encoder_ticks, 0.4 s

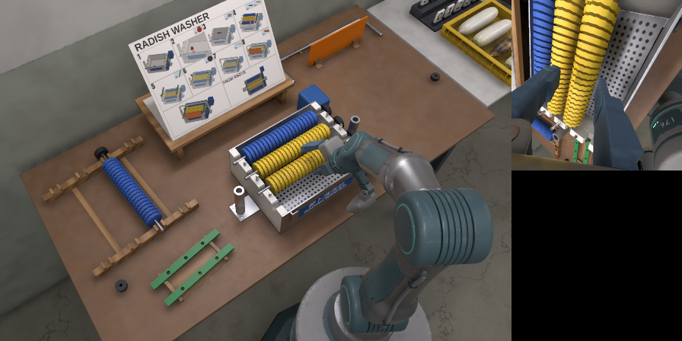R joints 23 -5 142 36 25 -153, 409 -94 142, 45 8 -89, -88 -15 -46, 57. Torso joints 72. Base. Camera -78 342 1172, 46 -23 -86, -44 -90 0
2309,1986,3659,2459,2329,306,57,72,0,0,2048

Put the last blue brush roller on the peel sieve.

2199,1988,3562,2337,2448,324,68,72,0,0,2048
